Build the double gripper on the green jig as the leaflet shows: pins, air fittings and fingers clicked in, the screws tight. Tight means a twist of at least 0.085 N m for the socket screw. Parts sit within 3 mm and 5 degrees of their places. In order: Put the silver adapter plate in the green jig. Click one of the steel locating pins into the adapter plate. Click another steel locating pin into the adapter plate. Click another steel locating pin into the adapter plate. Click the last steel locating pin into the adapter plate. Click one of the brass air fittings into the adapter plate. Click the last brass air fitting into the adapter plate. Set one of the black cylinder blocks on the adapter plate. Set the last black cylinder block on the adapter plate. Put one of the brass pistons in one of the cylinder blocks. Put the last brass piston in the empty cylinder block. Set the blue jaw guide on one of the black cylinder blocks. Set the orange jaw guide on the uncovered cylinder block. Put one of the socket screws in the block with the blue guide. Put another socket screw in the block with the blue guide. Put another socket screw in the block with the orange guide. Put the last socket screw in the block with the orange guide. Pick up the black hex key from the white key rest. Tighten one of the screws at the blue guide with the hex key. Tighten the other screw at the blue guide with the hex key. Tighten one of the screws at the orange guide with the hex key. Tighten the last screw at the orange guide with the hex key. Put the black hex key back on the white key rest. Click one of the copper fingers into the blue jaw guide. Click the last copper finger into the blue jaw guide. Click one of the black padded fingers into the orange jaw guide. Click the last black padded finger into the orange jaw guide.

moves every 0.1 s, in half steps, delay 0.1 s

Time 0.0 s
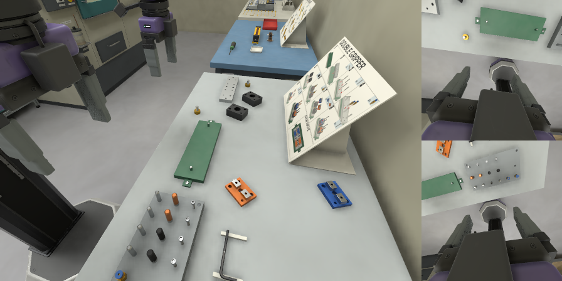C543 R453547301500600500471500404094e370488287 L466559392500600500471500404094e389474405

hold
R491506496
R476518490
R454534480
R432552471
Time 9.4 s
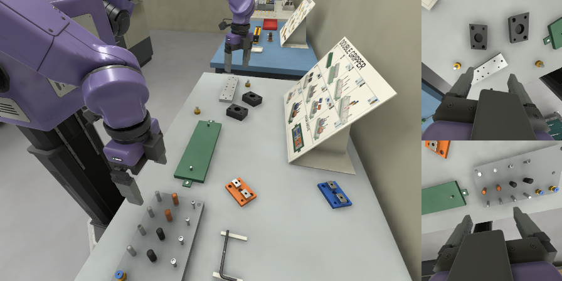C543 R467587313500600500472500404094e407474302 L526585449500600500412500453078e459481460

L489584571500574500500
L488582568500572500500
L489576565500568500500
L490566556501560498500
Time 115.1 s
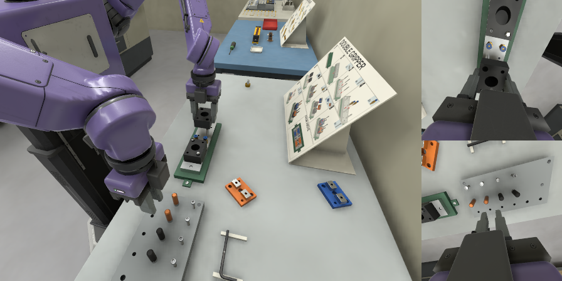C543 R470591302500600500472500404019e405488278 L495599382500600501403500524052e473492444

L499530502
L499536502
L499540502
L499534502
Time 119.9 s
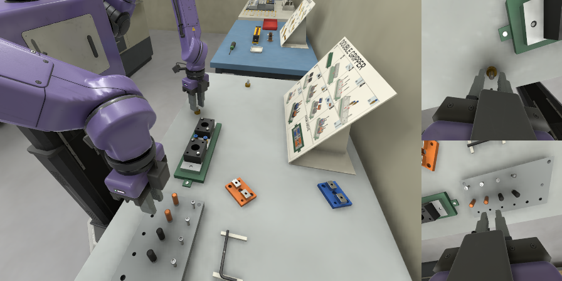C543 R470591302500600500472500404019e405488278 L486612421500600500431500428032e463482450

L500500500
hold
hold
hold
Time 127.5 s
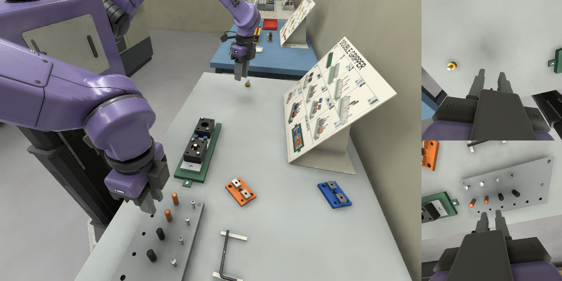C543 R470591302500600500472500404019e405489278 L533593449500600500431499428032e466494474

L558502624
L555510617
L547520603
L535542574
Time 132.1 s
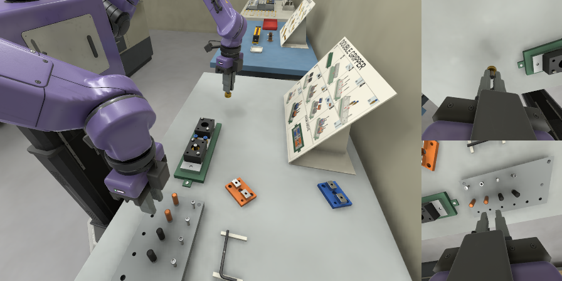C543 R470591302500600500472500404019e405488278 L516594421501600501431501428011e464486462

L435480382
L435480382
L437480382e488486433
L439482389
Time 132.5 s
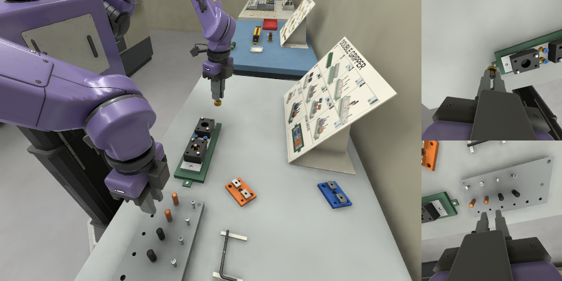C543 R470591302500600500472500404019e405488278 L505590400501600501431501428011e462481449

L445488400
L458506423
L472524446
L484536470
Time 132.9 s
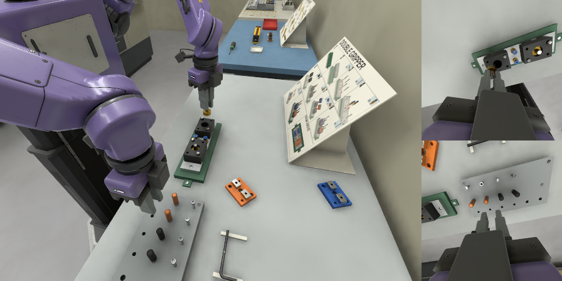C543 R470591302500600500472500404019e405488278 L495590383500600501431501428011e460481436

L494536487
L499524497
hold
hold
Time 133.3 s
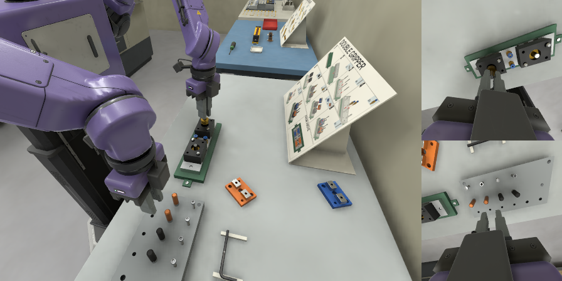C543 R470591302500600500472500404019e405488278 L495595382500600500431500428011e461482433

hold
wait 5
L500506500501500503500
L499512502
L499516502
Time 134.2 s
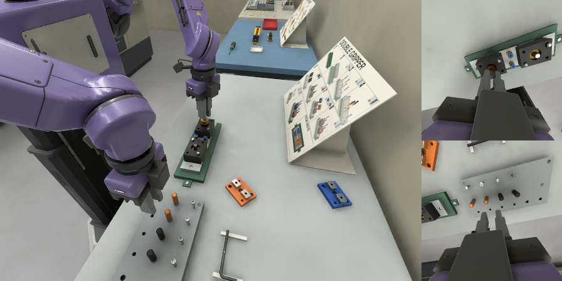C543 R470591302500600500472500404019e405488278 L495596382500600500431500428011e462483433

L500516500
L500522500
L500530500
L500532500
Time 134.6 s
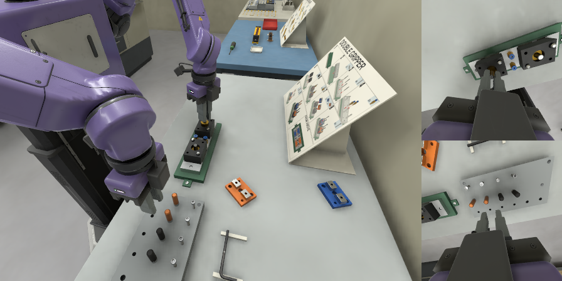C543 R470591302500600500472500404019e405488278 L495598382499600501431500428011e463484432

L500526500
L500516500
hold
hold
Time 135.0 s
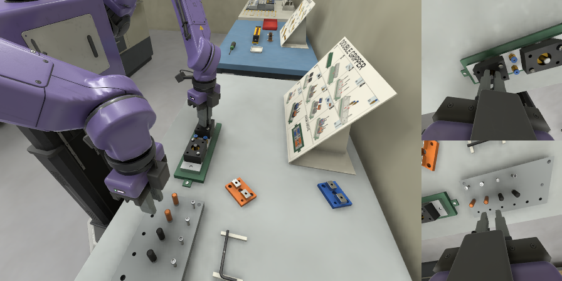C543 R470591302500600500472500404019e405488278 L495603382499600501431500428011e465486430

hold
hold
L498502499499500502510
hold
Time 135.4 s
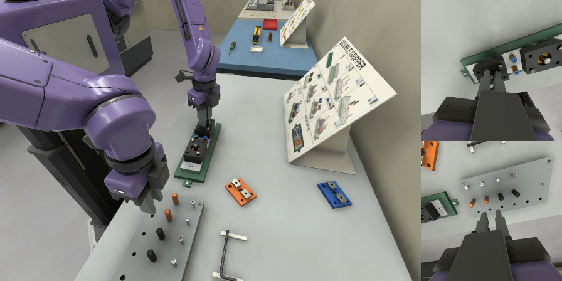C543 R470591302500600500472500404019e405488278 L495603382499600501431500428011e465486430

hold
L500500500
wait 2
L499482502
L496464500500496500500
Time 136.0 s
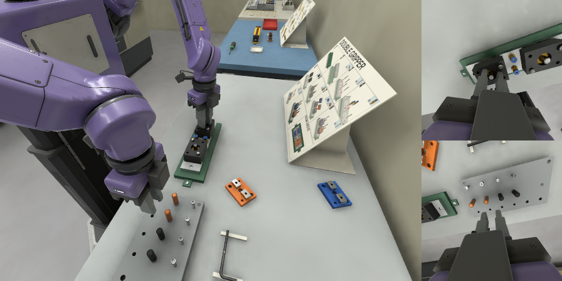C543 R470591302500600500472500404019e405488278 L494603382499600500431499428021e465487430

L482452497501482498500
L464450492501468498500
L446456489500452500500
L439464486500444500500
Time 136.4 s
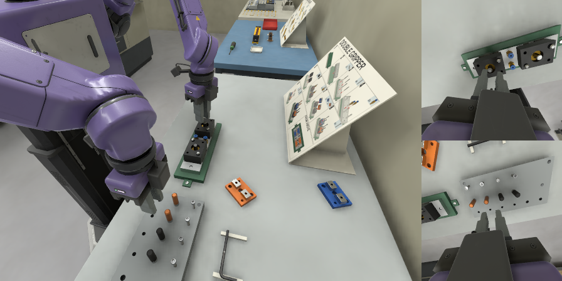C543 R470591302500600500472500404019e405488278 L492597381499600500437500422021e460482431

L442472488500446500500
L452480491500454500500e453476488
L465490495500468500500
L478500496500478500500
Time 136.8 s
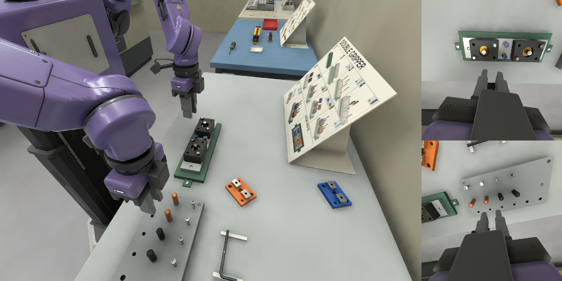C543 R470591302500600500472500404019e405488278 L482591379500600500464500407021e450476428

hold
hold
hold
hold
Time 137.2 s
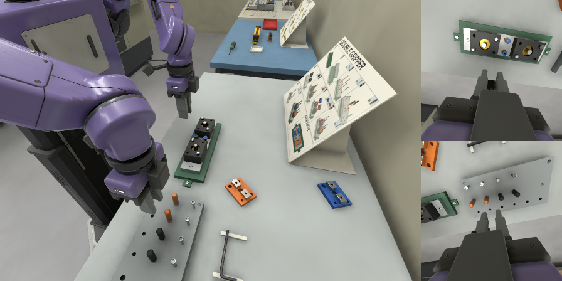C543 R470591302500600500472500404019e405489278 L480591379500600500473500404021e448475426

L499500502 B501500500
B507500500
B518500499
B531500499
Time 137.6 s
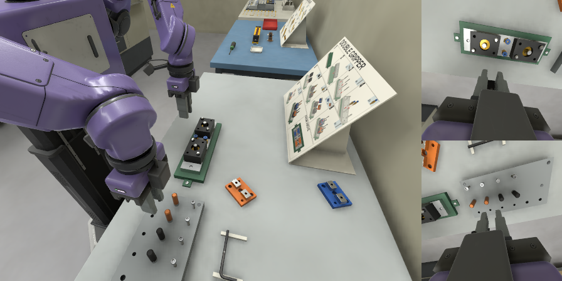C543 R471591302500600500472500404019e406489278 L481591379500600500473500404021e449475426

B543500499
B553500498
B560500498
B564500498
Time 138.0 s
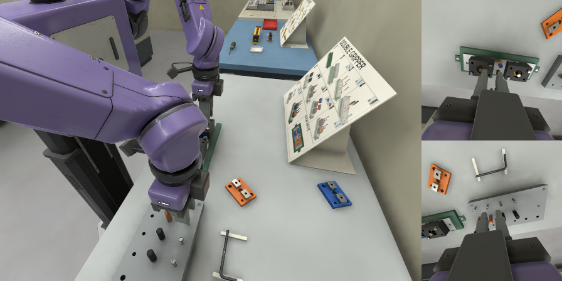C543 R490591296500600500472500404019e422488273 L500591373500600500472500404021e465475422

B564500498
B562500498
B557500498
B549500499
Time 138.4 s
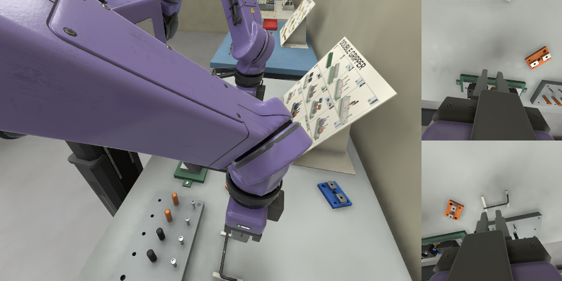C543 R516591288500600500471500404019e447489266 L526591365500600500472500404021e491475414

B539500499
B527500499
B513500500
hold
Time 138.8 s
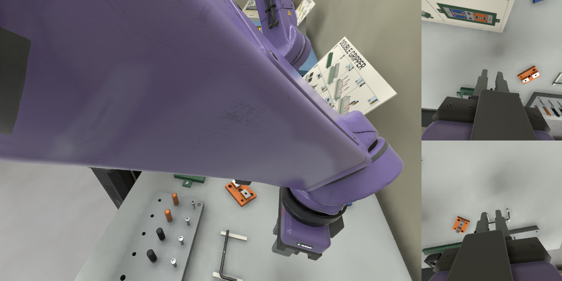C543 R530592283500600500471500404019e464489261 L541592360500600500472500404021e508475409

hold
hold
hold
hold
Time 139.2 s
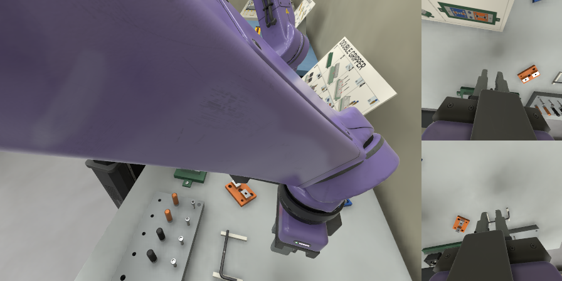C543 R529591284500600500471500404019e464488261 L539591360500600500472500404021e508475408

hold
hold
hold
hold
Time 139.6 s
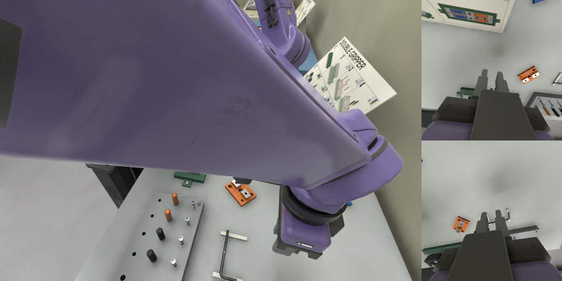C543 R530591283500600500471500404019e464489261 L540591360500600500472500404021e508475408

hold
R517506511500496500540
R535510525500492500540
R561518546500484500540
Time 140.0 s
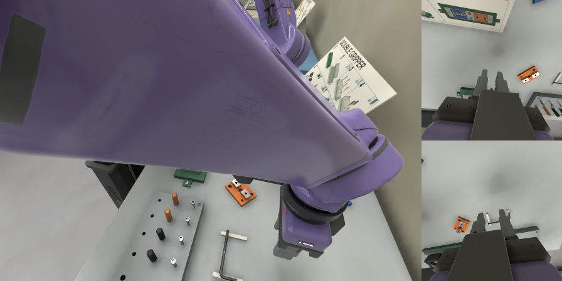C543 R531592284500600500472500404049e465489261 L540591360500600500472500404021e508475409

R582524563500480500533
R597530575500476500500e601536545
R602534579500474500500e601546549
R604534580501474498500e598554552
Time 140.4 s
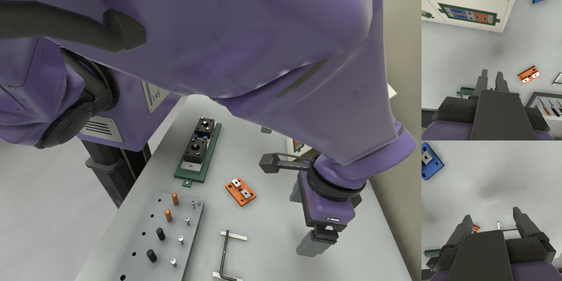C543 R547596296499600500485499401092e484494269 L540591360500600500472500404021e508475408

R602532579501474498500
R604532578501474498500
R604532578501474498500
R602532578501476498500
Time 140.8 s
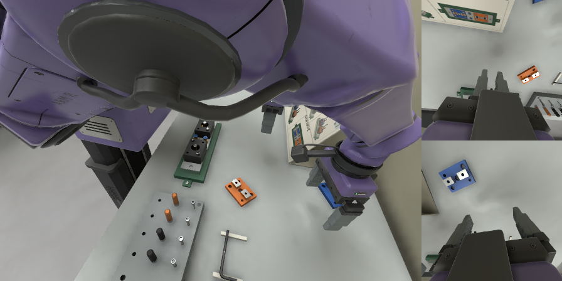C543 R562601308499600500499500400092e496502277 L540591360500600500472500404021e508475408

R596530573501476498500
R582526563501480498500
R566520550501484496500
R544516535501488496500
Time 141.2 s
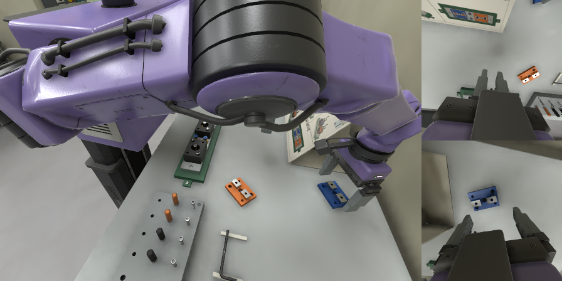C543 R579607320499600500513500401092e509517292 L540591361500600500472500404021e508475408

R527514519
R513510510
hold
hold
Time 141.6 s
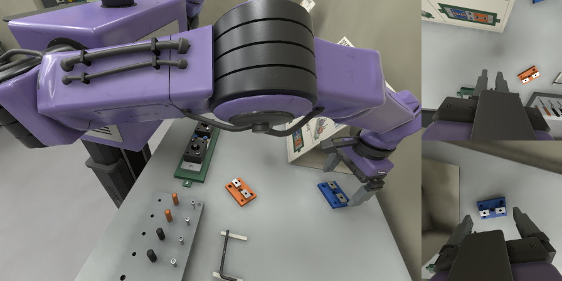C543 R582609323500600500516500401092e511521295 L540591360500600500472500404021e508475408

hold
hold
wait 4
R499512497e502512494
R500526496
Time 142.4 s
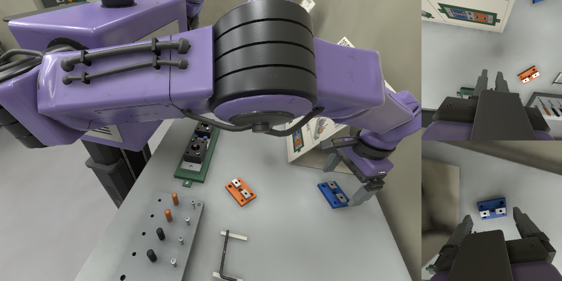C543 R583609323500600500516500401092e511521295 L540591360500600500472500404021e508475409

R500540496499500502500
R499546497
R500540500
R498530499
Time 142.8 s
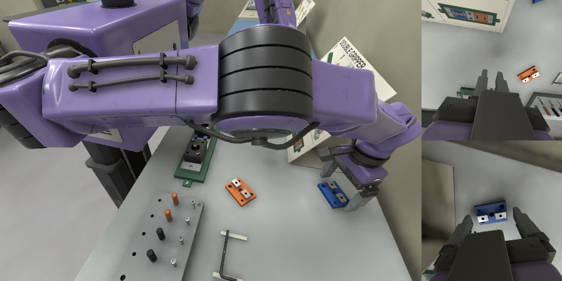C543 R582615322499600500516500401092e511525295 L540591360500600500472500404021e508475409

R500516500
hold
hold
R500500500500500500460
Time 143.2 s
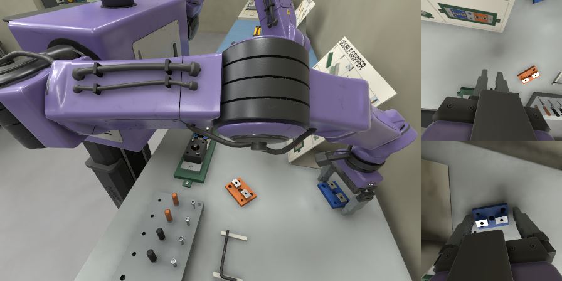C543 R582618322499600500516500401092e512527296 L540591360500600500472500404021e508475409

R500500500500500500460
R500500500500500500460
R500500500500500500490
R500500500500500500490
R500500500500500500490
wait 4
R497480501 L509498521
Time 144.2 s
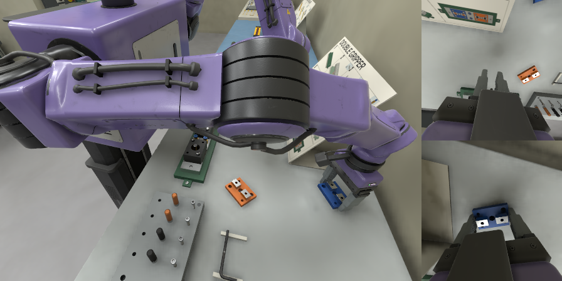C543 R582618322499600500516500401071e512527296 L540591360500600500472500404021e508475409

R495460502 L519498544
R480438507501508498500 L534496576
R459430516500516500500 L543494601
R434428525500526500500e470410479 L550492617
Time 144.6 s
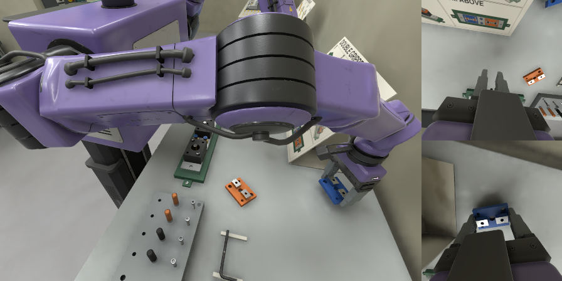C543 R580610323500600500512500401071e510519294 L545591371500600500472500404021e510474416

R414430532499532502500e460402482 L552492624
R402432536499536502500e451400487 L553492625
R396434538499538502500e448402496 L555494626
R402438536499536502500 L555494626
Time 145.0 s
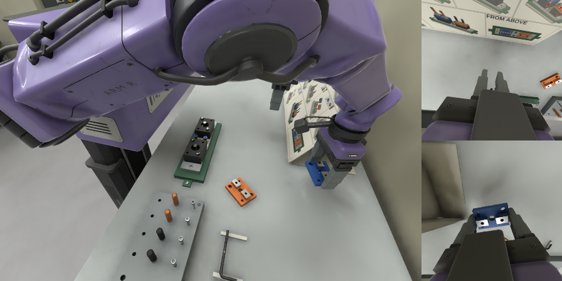C543 R565599329500600500493500400071e502502292 L554589392500600499472499404021e511474431

R409442533499534502500 L555492626
R425454526501528503500 L553492625e497514578
R441466519501522503500 L553492620e498516575
R462488513502514501500 L546498605e501518563
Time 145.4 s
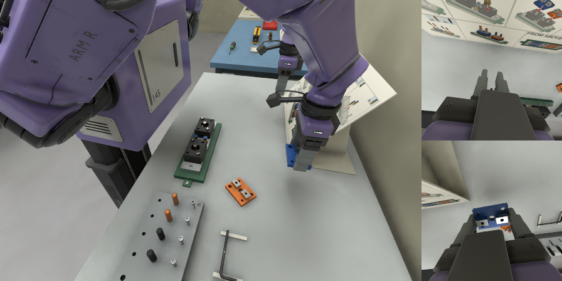C543 R552591334500600500477500403071e496492293 L562588410500600499472499404021e511475441

R477504508500508500500 L539504587
L526514558
L517520533
L507518514
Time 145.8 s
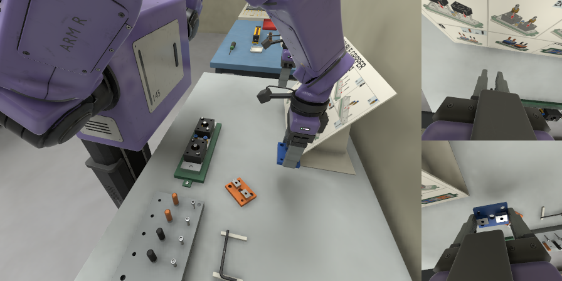C543 R548591335500600500472500404071e493489294 L568590424500600499472499404021e511478451

hold
hold
hold
B499500500
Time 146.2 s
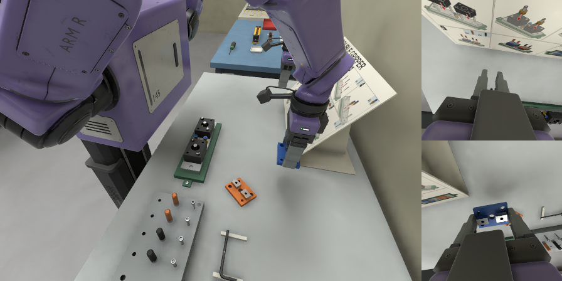C543 R548591335500600500472500404071e493489294 L569591425500600500472500404021e513479451

R500500500 B493500500
B481500500
B467500501
B455500501
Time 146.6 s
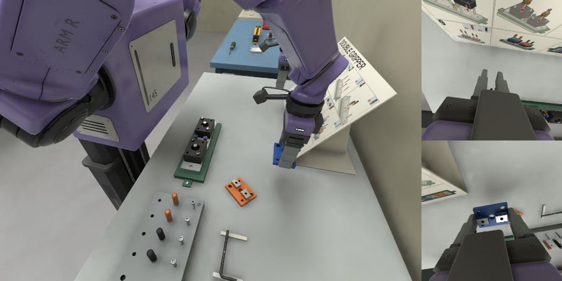C543 R545592336499600500472500404071e490489295 L565592426499600500472500404021e510479452

B446500502
B440500502
B437500502
B438500501
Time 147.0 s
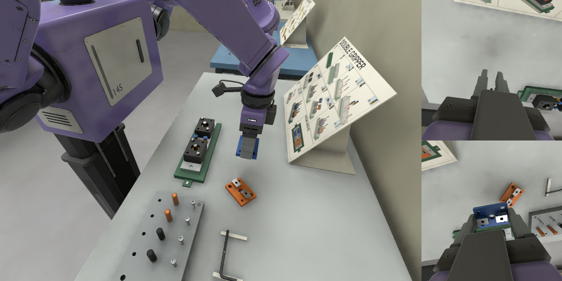C543 R521591344500600500472500404071e469489301 L541591434500600500472500404021e489479458

B443500501
B451500501
B462500501
B475500500
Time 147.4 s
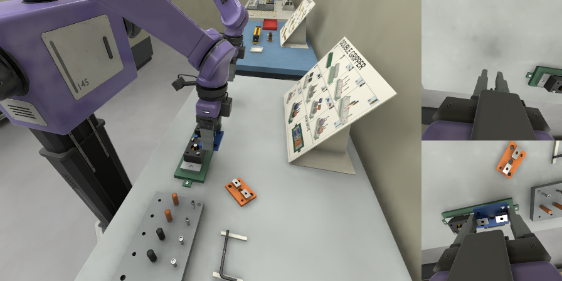C543 R498591351500600500473500404071e446489308 L518591441500600500472500404021e465479465

B489500500
hold
hold
hold
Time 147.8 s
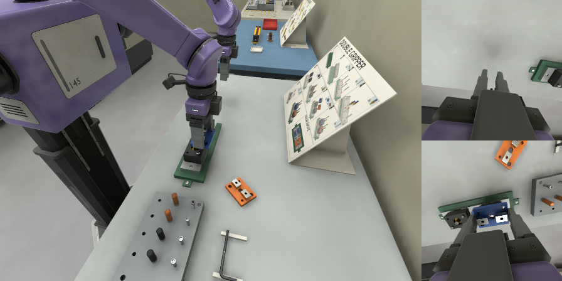C543 R495591352500600500473500404071e440489310 L515591442500600500473500404021e458479467

hold
hold
hold
hold
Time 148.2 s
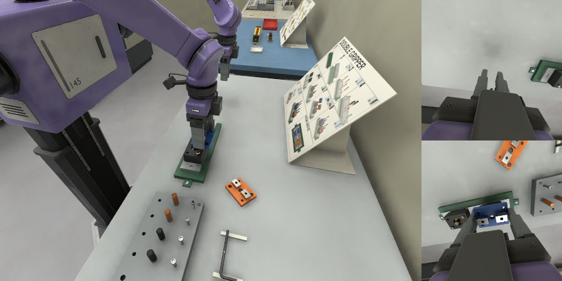C543 R495591352500600500473500404071e440489310 L514591442500600500472500404021e459479467

hold
hold
hold
R498498521
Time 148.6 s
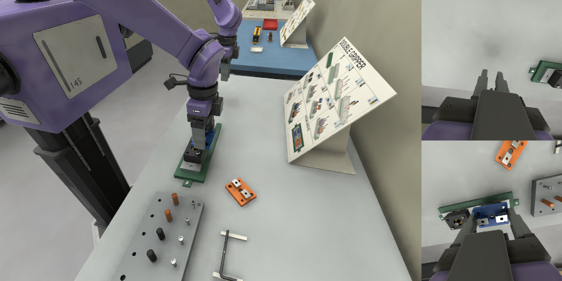C543 R495591352500600500473500404071e440489310 L515591442500600500472500404021e459479467

R499500547500498500500
R500502582
R498504607500496500500
R497504620500496500500e524518574
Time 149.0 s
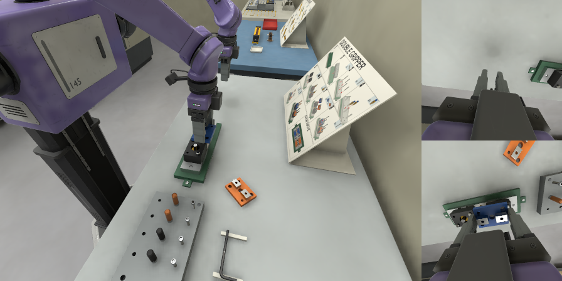C543 R495591360500600500473499404071e441489314 L515591441500600500472500404021e459479467

R497506615502496501500
R498516592502496501500
R498526564
R499534536
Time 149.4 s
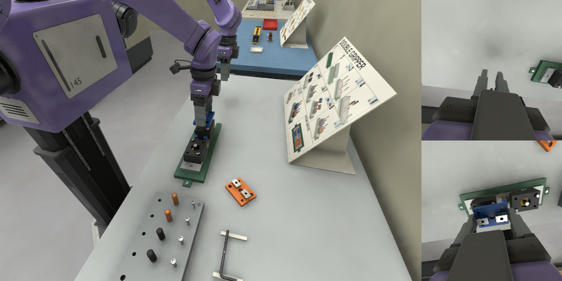C543 R495594379499600499476499403071e446494329 L515591442500600500472500404021e459479467

R500532517
R499522504
hold
hold
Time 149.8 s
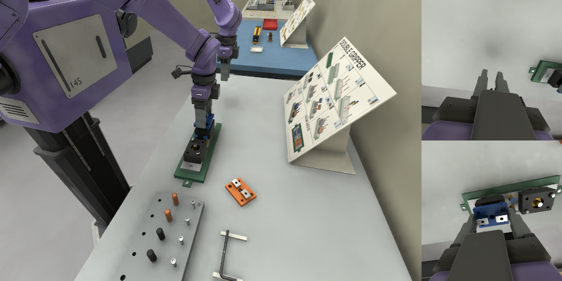C543 R495598382499600500476500403071e448496331 L515591442500600500472500404021e459479467

R500500500
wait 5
R500502500
R502506501
R502510501
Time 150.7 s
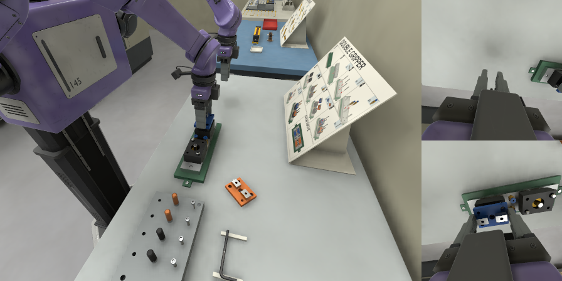C543 R495599382499600500476500403071e448496331 L515591442500600500472500404021e459479467

R502510501
R500508500
hold
hold
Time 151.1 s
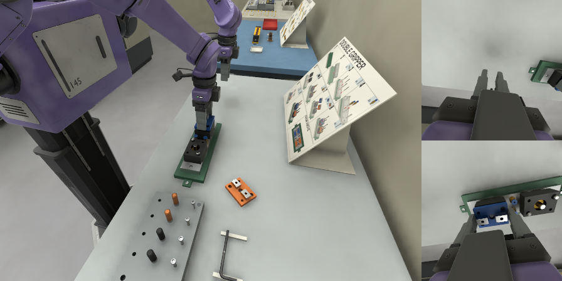C543 R495601382499600500476500403071e448497332 L515591442500600500472500404021e459479467

hold
R500504500
R500506500
R500506500
hold
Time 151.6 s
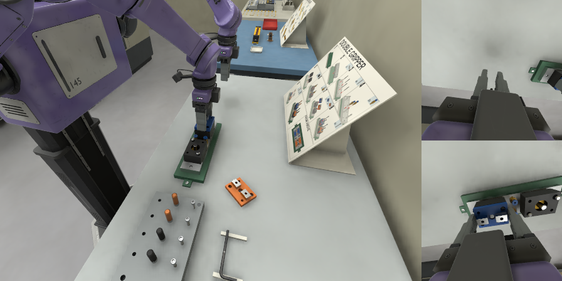C543 R495601382499600500476500403071e449498332 L515591442500600500472500404021e459479467

hold
R500502500500500500517
hold
hold
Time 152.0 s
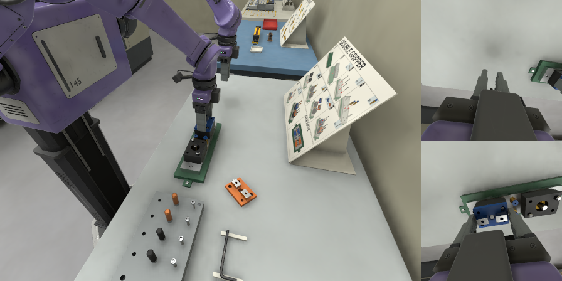C543 R495602382499600500476500403086e449498332 L515591442500600500472500404021e459479467

hold
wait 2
R499478497
R500456496
R506436485500494500500e486476471
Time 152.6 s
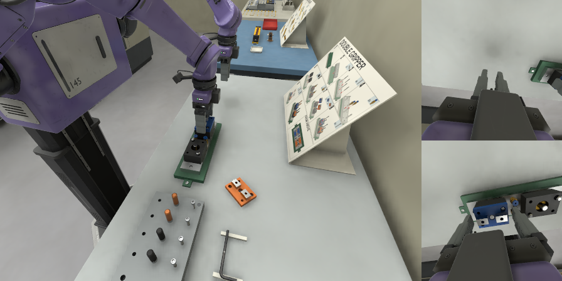C543 R495601382499600500476500403088e449498332 L515591442500600500472500404021e459479467

R513434468500488500504
R526450439502476501500
R538474412502464501500
R548492390500456500500
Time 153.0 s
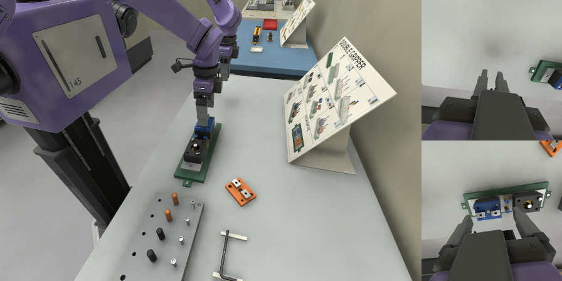C543 R497591377500600500482500402092e446494326 L515591442500600500472500404021e459479467

R552498381500452500500
R553500377498450499500e504532413
R551500378498450499500e502536415
R551500378498450499500
